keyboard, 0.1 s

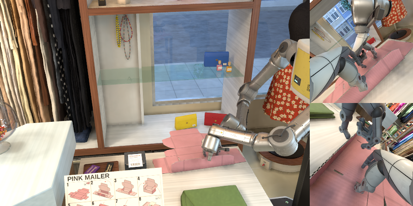R 309 1100 1491, 0 100 0, -99 0 -14, 38, tips 12 13 134, 14 88 135, 7 47 78, -11 44 69. L 279 1041 1408, 1 97 24, -5 24 -97, 24, tips 15 -24 122, 17 -82 123, 6 -47 80, -11 -44 71. Base. Camera 1118, -1 45 89, 100 3 0

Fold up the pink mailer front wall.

R> x2 L> x2 thumb 0 1 0
